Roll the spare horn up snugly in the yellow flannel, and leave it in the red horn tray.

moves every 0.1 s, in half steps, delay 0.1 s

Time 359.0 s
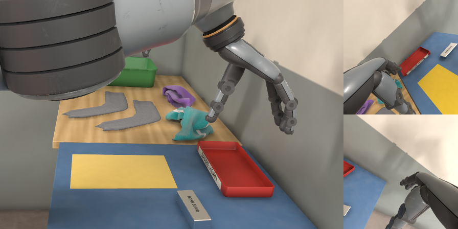C518 R537553418500600500600500502096t517487622i529606624m506607625r482607621e477512335 L475548535500600501400500498096t517513622i529394623m506393625r482393621e384559531

hold
B500500505
B500500518
R499500502 L497500501 B500500536
B500500553
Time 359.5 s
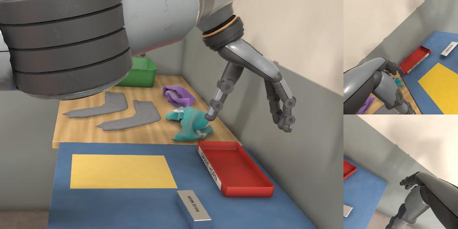C518 R537553422500600500600500505096t517487622i529606624m506607625r482607621e479512337 L472548537500600501400500495096t517513622i529394623m506393625r482393621e382559531

B500500563
R498498506 L497500503 B500500567
B500500565
B500500559
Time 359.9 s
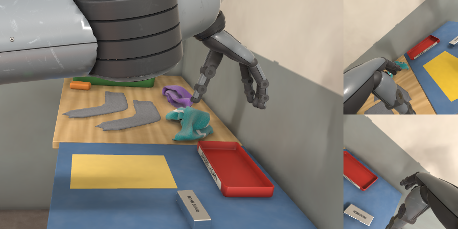C518 R531553451500600500597500524096t517487622i529606624m506607625r482607621e490512355 L445548552500600501403500476096t517513622i529394623m506393625r482393621e360559529

B500500547
B500500532
R502500496 L503500499 B500500514
R503500493 L505500498
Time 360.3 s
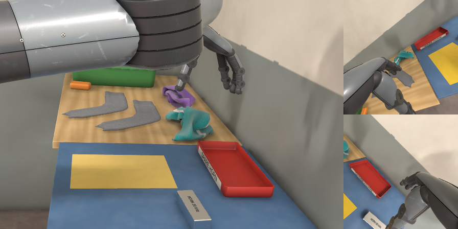C518 R525553470500600499593500536096t517487622i529606624m506607625r482607621e497512371 L426548558500600501407500464096t517513622i529394623m506393625r482393621e343559523

hold
hold
R499500502
hold
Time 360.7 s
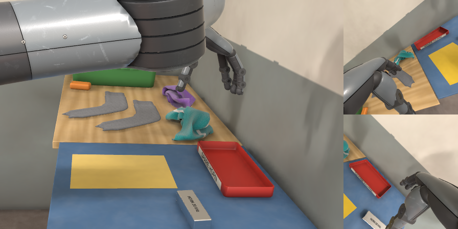C518 R525553468500600500593500536096t517487622i529606624m506607625r482607621e497512371 L428548558500600501407500464096t517513622i529394623m506393625r482393621e343559523

hold
L501498498
hold
hold
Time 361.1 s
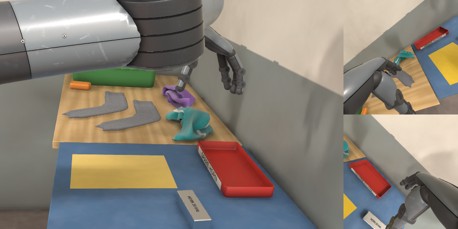C518 R525553469500600500593500536096t517487622i529606624m506607625r482607621e497512371 L427548558500600501407500464096t517513622i529394623m506393625r482393621e343559523

hold
hold
Lr501516502
Lr504543493
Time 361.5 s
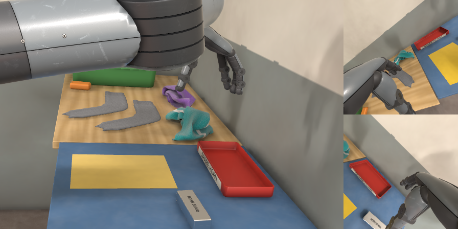C518 R525553469500600500593500536096t517487622i529606624m506607625r482607621e497512371 L427548558500600501407500464096t517513622i529394623m506393625r482394621e343559523

Lr505561466
Lr503546449
Lr501521460
hold
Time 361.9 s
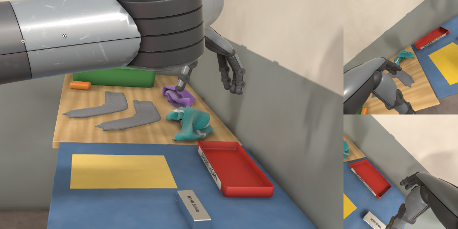C518 R525553469500600500593500536096t517487622i529606624m506607625r482607621e497512371 L427548558500600501407500464096t517513622i529394623m506393625r487459580e343559523

Lr500501493
Lr500499495
hold
Rr501485501
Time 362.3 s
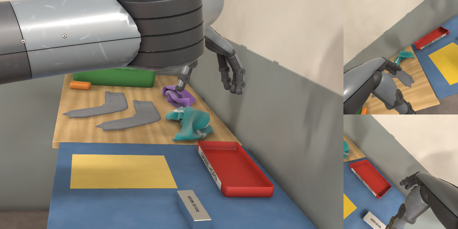C518 R525553469500600500593500536096t517487622i529606624m506607625r482607621e497512371 L427548558500600501407500464096t517513622i529394623m506393625r487460568e343559523

Rr504457493
Rr505439466
Rr503453449
Rr501479459
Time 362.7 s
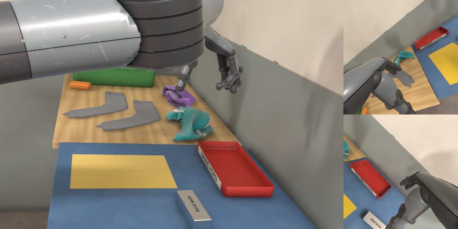C518 R525553469500600500593500536096t517487622i529606624m506607625r487549600e497512371 L427548558500600501407500464096t517513622i529394623m506393625r487460567e343559523

hold
Rr500499494
Rr500501496
R499500502502500501500
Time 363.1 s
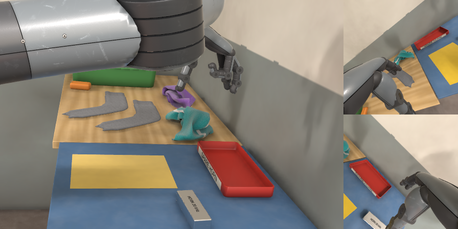C518 R525553469500600500593500536096t517487622i529606624m506607625r487539569e497512371 L427548558500600501407500464096t517513622i529394623m506393625r487460567e343559523

R494500504505502504500
R487502510510504508500e500500500
R481502516516504513500e500500494
R474500522523506518500e501502492
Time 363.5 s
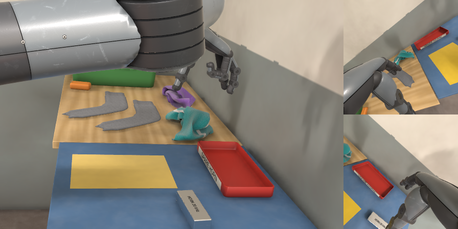C518 R523553471496600505594502534096t517487622i529606624m506607625r487540567e497513371 L427548558500600501407500464096t517513622i529394623m506393625r487460567e343559523

R467500528529510525500e501504492
R461496532534514533500e501504492
R455490536540518540500e502506486
R452482539541522547500e502506486
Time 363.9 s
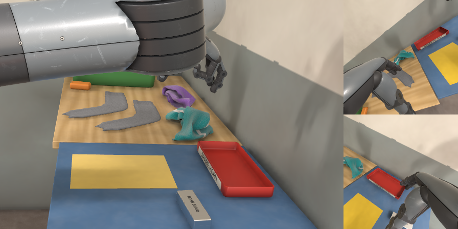C518 R515552478477593529595515528096t517487622i529606623m506607625r487540567e498513369 L427548558500600501407500464096t517513622i529394623m506393625r487460567e343559524

R449474540545528555500e501506481
R452462539547532565500e501506481
R459452537548536572500e501508477
R467440534548540582500e500506478
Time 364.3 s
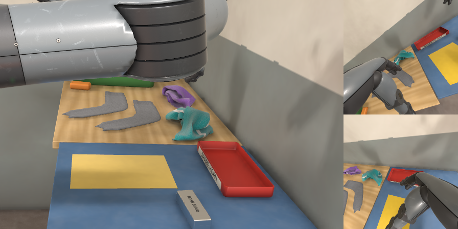C518 R504544489454560565586547518096t517487622i529606623m506607625r487540567e498514366 L427548558500600501407500464096t517513622i529394623m506393625r487460567e343559523

R480430528547544591500e500508478
R497422523545550601500e500510478
R518422514545552607500e500512474
R542424504544554615500e499510476
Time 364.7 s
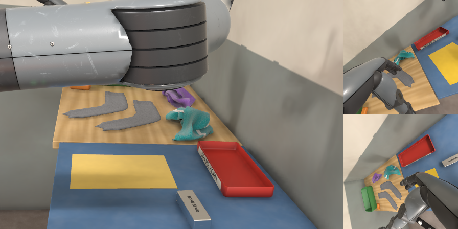C518 R501527496462499593543588518096t517487622i529606623m506607625r487540567e498516361 L427548558500600501407500464096t517513622i529394623m506393625r487460567e343559523

R561432493543554621500e499512471
R559456494542550623500e500518478
R530490506539540615500
R509522515537536610500
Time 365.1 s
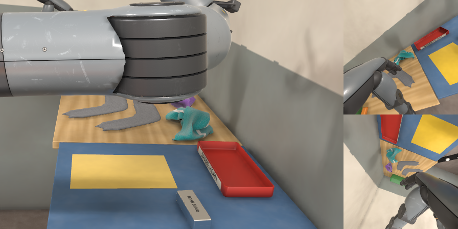C518 R515513495522459588472584546096t517487622i529606623m506607625r487540567e497518356 L427548558500600501407500464096t517513622i529394623m506393625r487460567e343559523

R504546512532538606500
R505568504526540610500
R505586493521542606500
R503606482516546604500
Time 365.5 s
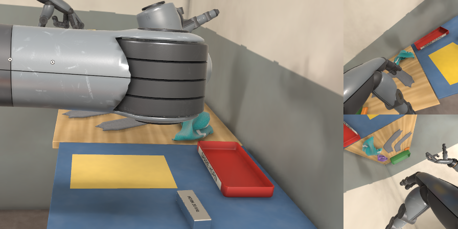C518 R518525496573481565441530575096t517487622i529606623m506607625r487540567e498524359 L427548558500600501407500464096t517513622i529394623m506393625r487460567e343559524

R496622472510550601500
R482630465505552593500e499538517
R469636455499554586500e498532514
R460634445494556578500e498530516
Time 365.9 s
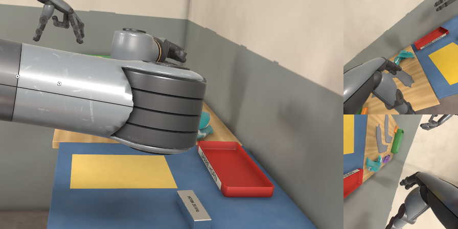C518 R516555488586539533469487594096t517487622i529606623m506607625r487540567e499534362 L427548558500600501407500464096t517513622i529394623m506393625r487460567e343559524

R473610444498560573500e497532514
R514572454513568568500e494538508
R546546462524574564500e492542503
R553538466525574556500e491542501
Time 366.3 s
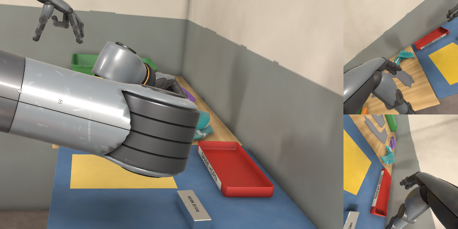C518 R514577476560580502526479594096t517487622i529606623m506607625r487540567e498541364 L427548558500600501407500464096t517513622i529394623m506393625r487460567e343559523

R545536464523570550500e490540503
R536534465521566543500e491536501
R529534466519560538500e491532501
R524532469515552532500e491528496
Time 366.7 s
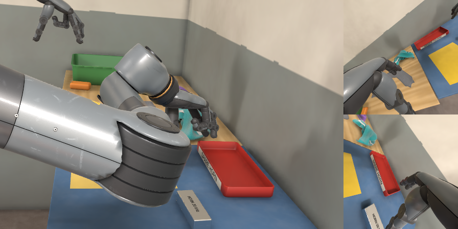C518 R521586468526596495576483563096t517487622i529606623m506607625r487540567e496550364 L427548558500600501407500464096t517513622i529394623m506393625r487460567e343559523

R518528471513546527500e492522499
R512522477508538523500
R510520480506532518500
R508514486504524510500
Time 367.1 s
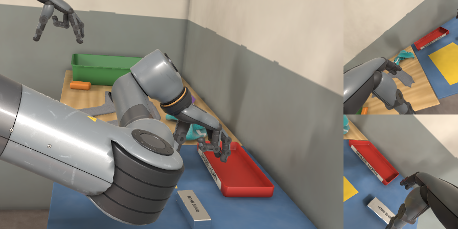C518 R524592462505600498594496534096t517487622i529606623m506607625r487540567e494555364 L427548558500600501407500464096t517513622i529394623m506393625r487460567e343559523

R504510491501514507500
R502502496500506504500
R501500498
hold
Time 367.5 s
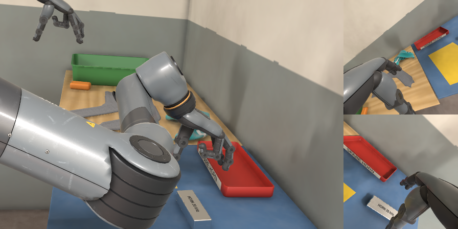C518 R525594460500600500597500524096t517487622i529606623m506607625r487540567e493557364 L427548558500600501407500464096t517513622i529394623m506393625r487460567e343559523

hold
R500504500t500505501i500496501m500495500 L507514499500514500500t500495501i500504501m500505500
R500506500t500510502i499490501m500489500 L514530497500528500500t500490502i499510501m500511500
R500508500t500514502i499488501m500488500 L519544495500542500500t500486502i499512501m500512500
R500510500t500511501i499488500m500488500 L524554495500552500500t500489501i499512500m500512500
